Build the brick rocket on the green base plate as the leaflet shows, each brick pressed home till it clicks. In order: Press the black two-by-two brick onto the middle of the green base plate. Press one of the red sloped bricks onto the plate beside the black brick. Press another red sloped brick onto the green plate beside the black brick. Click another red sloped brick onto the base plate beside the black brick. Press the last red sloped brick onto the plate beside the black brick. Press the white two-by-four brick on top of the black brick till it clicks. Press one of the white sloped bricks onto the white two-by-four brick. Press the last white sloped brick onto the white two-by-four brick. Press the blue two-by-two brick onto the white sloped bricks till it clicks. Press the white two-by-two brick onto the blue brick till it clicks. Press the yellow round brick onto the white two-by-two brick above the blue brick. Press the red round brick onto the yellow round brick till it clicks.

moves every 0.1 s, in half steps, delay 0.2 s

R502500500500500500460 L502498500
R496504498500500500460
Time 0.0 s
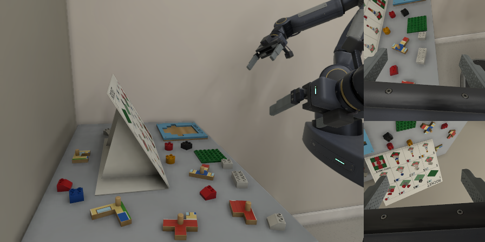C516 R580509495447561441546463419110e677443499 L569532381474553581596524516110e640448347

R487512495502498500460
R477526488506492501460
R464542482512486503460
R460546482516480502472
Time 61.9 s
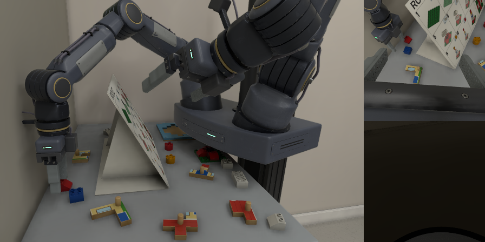C516 R436579381500600500478500598056e463480442 L501519368437553556575524562110e579435376

R495500515
R499500506
hold
hold
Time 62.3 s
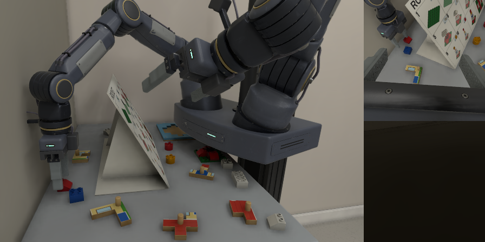C516 R434581386500600500478500598056e461477445 L501519368437553556575524562110e579435376

R498498514
R494500528
R491504540
R489508543
R493520530
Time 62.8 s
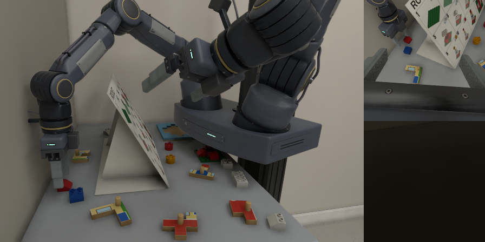C516 R434581388500600500478500598056e460476447 L501519368437553556575524562110e579435376

R499532513
R501530503
R499518502
R501508503
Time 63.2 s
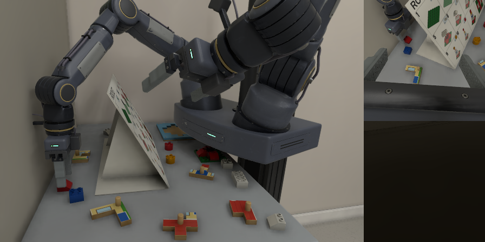C516 R432585394500600500478500598056e458476449 L501519368437553556575524562110e579435376

hold
hold
hold
R499498502500500500460
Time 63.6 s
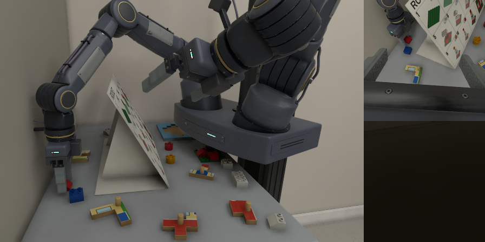C516 R432588394500600500478500598056e458478448 L501519368437553556575524562110e579435376

R499498502500500500460
R501498503500500500460
hold
R501498503500500500460
R501498503500500500462
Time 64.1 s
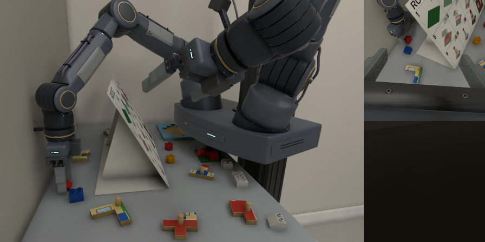C516 R432588394500600500478500598045e457478448 L501519368437553556575524562110e579435376

hold
hold
R500492500
R499480502
R503466499
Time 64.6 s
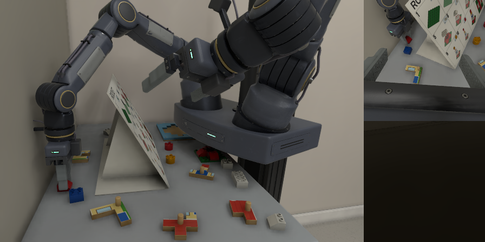C516 R432588394500600500478500598031e458478448 L501519368437553556575524562110e579435376

R504456495
R510458474
R517470444
R524476419
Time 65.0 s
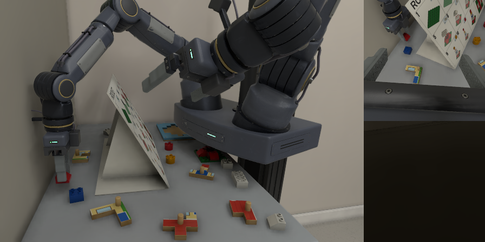C516 R432580393500600500478500598031e459474449 L501519368437553556575524562110e579435376

R529470408
R534454410
R535438424
R534422439
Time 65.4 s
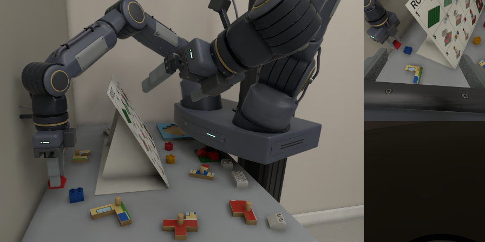C516 R439573372500600501478500598031e467480438 L501519368437553556575524562110e579435376

R533410460
R536400475502500501500
R537398491504498502500
R539396502504496502500
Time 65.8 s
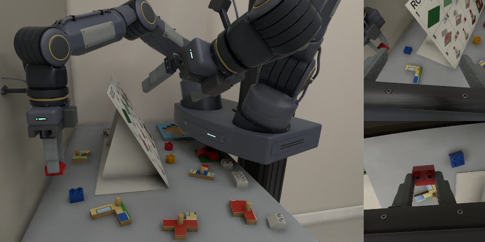C516 R445556362500600500478500598031e473480433 L501519368437553556575524562110e579434376

R541400512505496502500
R546400521505498504500
R548408530505498504500e521440527
R553410542504498502500
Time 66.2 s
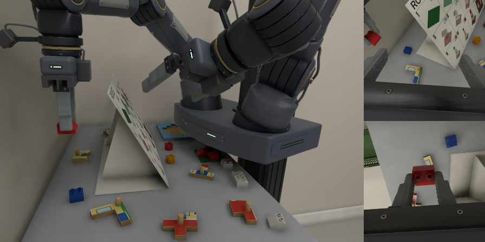C516 R454534362498600504476496597031e480470434 L501519368437553556575524562110e579435376

R558422555
R560444567
R559470582
R553500590497500497500
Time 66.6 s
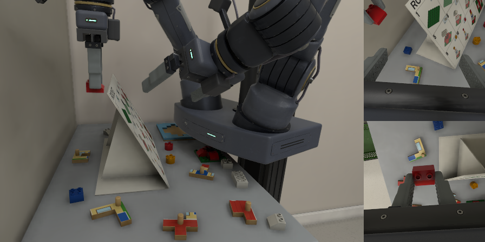C516 R466516372496600505475494597031e484454443 L501519368437553556575524562110e579434376

R546526593495502496500
R533548592495504496500
R524560588495502496500
R518566585495502496500
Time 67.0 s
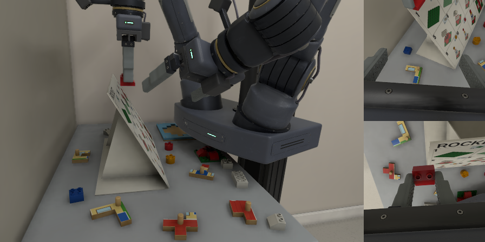C516 R477520393498600502476497597031e487437466 L501519368437553556575524562110e579434375

R514572585
R511574586
R508572585
R508560578
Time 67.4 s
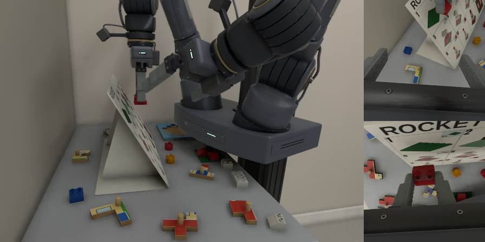C516 R480534409500600500477500597031e486434475 L501519368437553556575524562110e579434375

R513548574
R513532563
R511512543
R510500522
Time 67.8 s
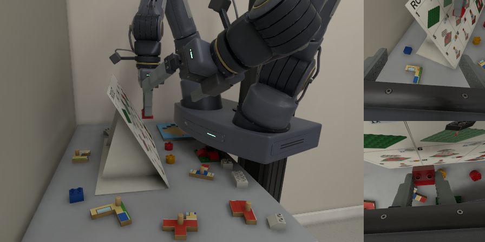C516 R483547427500600500477500597031e486432482 L501519368437553556575524562110e579434375

R507498510
hold
hold
B499500500
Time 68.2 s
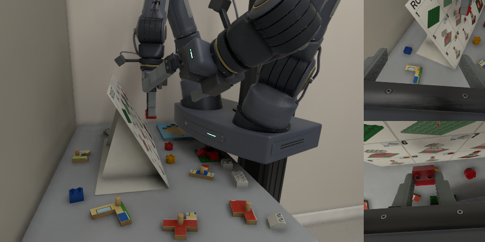C516 R484547430500600500477500597031e487432484 L501519368437553556575524562110e579434375

B493501500
B483503500
B470505500
B458507500
B449508500
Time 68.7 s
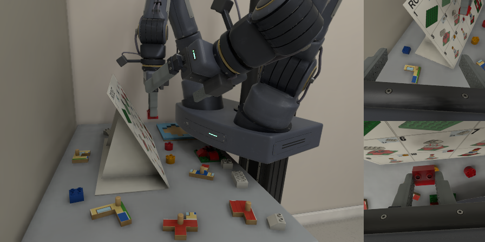C516 R486547431500600500477500597031e490432485 L503519369437553556575523562110e582434377

B444509500
B440509500
B439510499
B439510499
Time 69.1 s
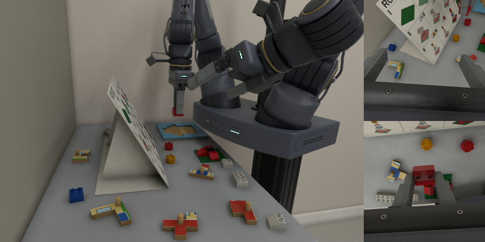C516 R507547440500600500477500597031e510431495 L524519379437553556575524562110e602434386

B444509500
B450508500
B460506500
B470505500
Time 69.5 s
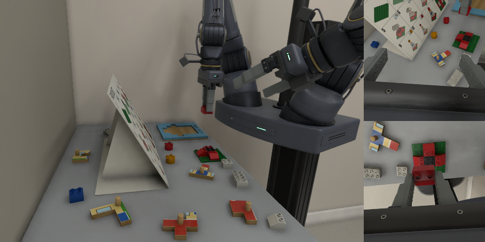C516 R531547451500600500477500597031e534432506 L548519390437553556575524562110e625435397

B482503500
hold
hold
hold
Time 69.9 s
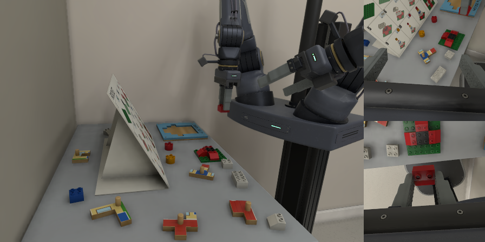C516 R544547457499600500477500597031e546432512 L560519396437553556575524562110e638435403

hold
hold
hold
hold
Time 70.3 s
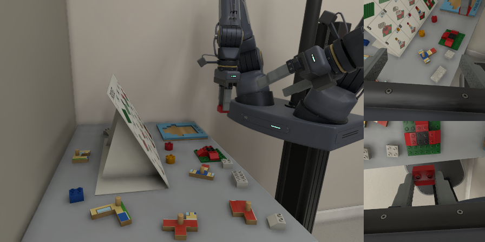C516 R543547457500600500477500597031e546432512 L560519395437553556575524562110e638435403

hold
R501510503
R501524503
R500548500
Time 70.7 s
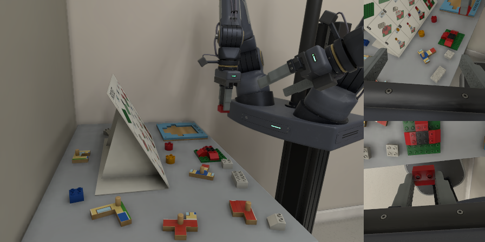C516 R543547457500600500477500597031e546432512 L560519396437553556575524562110e638434403

R500570500
R502586501
R502590501
R502586501497502501500
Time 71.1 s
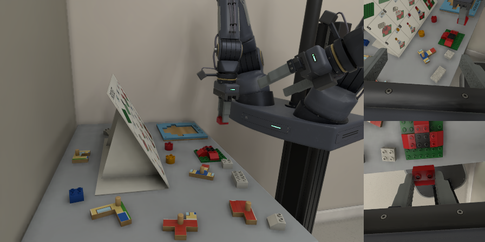C516 R543560457500600501477499597031e544435503 L560519396437553556575524562110e638434403

R500576500
R499558502
R501548503
R501530503
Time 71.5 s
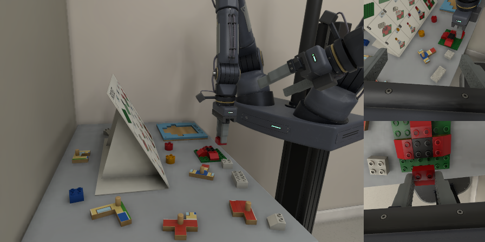C516 R543578457500600500478500598031e542444485 L560519395437553556575524562110e638434403

R501518503
hold
hold
hold
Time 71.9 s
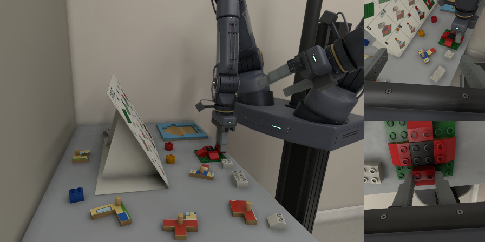C516 R543584457500600500478500598031e542449478 L560519395437553556575524562110e638434403

R497502503501500498500
R493506501
R493506501
R497504501
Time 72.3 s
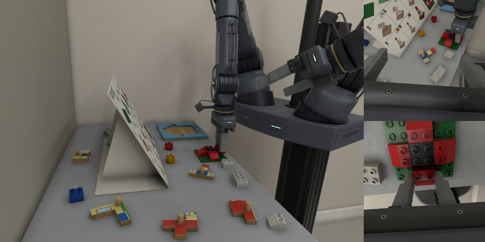C516 R543584457500600500478500598031e541450478 L560519395437553556575524562110e638434403

hold
R501502503
R501504503
R501504503
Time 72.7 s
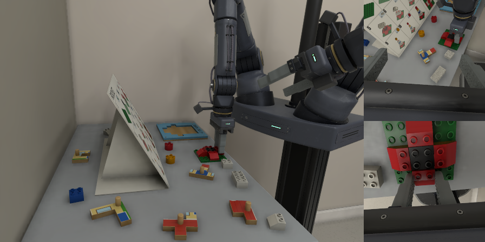C516 R542586457500600500478500598031e540451477 L560519395437553556575524562110e638434403

R501510503
R501518503
R501522503
R501526503
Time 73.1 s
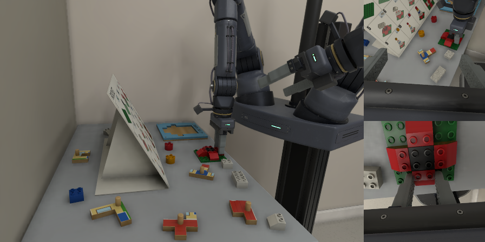C516 R542586457500600500478500598031e540452476 L560519396437553556575524562110e638434403

R501524503
R501516503
R501506503
R501496503
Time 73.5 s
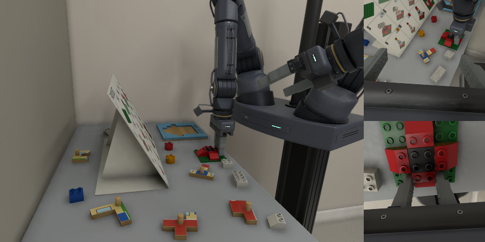C516 R542588457500600500478500598031e540453475 L560519396437553556575524562110e638435403

R501492503
hold
hold
hold
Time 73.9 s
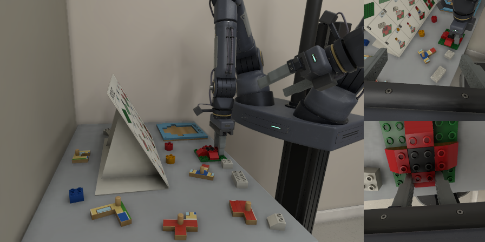C516 R542587457500600500478500598031e540452476 L560519395437553556575524562110e638435403

R502500501500500500525
hold
R501498503
hold
hold
